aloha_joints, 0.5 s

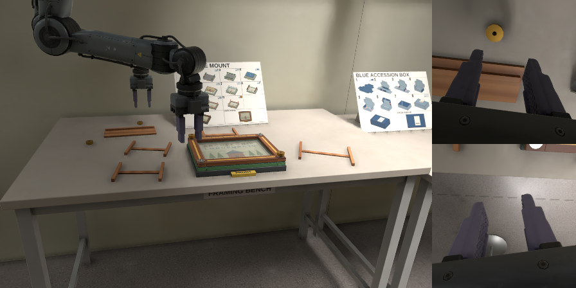R joints -10 -7 29 99 25 -86 37, 298 -418 156, 0 0 -100, 100 -2 0, 40. L joints -12 7 -13 90 -17 -76 -75, 328 184 97, 0 0 -100, 96 -26 0, 47. Torso joints 731. Base. Camera -45 -1234 485, 43 82 -37, 89 -45 3
[-0.203, 0.117, -0.219, 1.570, -0.304, -1.335, -1.302, 0.50, -0.170, -0.129, 0.509, 1.730, 0.428, -1.509, 0.646, 0.43, 0.731, 0.000, 0.000, 0.000]

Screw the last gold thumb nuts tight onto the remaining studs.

[-0.205, 0.117, -0.218, 1.572, -0.304, -1.335, -1.302, 0.50, -0.171, -0.131, 0.509, 1.731, 0.428, -1.509, 0.646, 0.43, 0.731, -0.014, 0.016, 0.000]
